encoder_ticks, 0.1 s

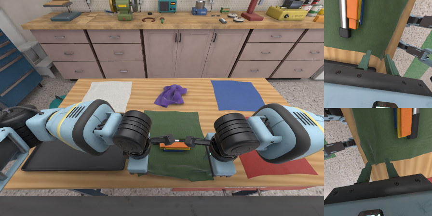R joints 93 45 -86 139 75 -95 4, 304 -160 911, 0 -1 -100, 100 -1 0, 40. L joints 92 25 -84 129 74 -98 11, 310 61 912, 0 -1 -100, -100 1 0, 40. Torso joints 449. Base. Head 0 49. Camera 167 0 1360, 66 0 -75, 0 -100 0
3104,2560,1072,3634,2897,972,2094,40,3090,2335,1087,3520,2889,929,2177,40,449,0,0,2048,2047,2602

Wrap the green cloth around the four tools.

3098,2556,1067,3635,2883,973,2099,40,3082,2336,1079,3527,2878,932,2184,40,449,0,0,2048,2048,2601
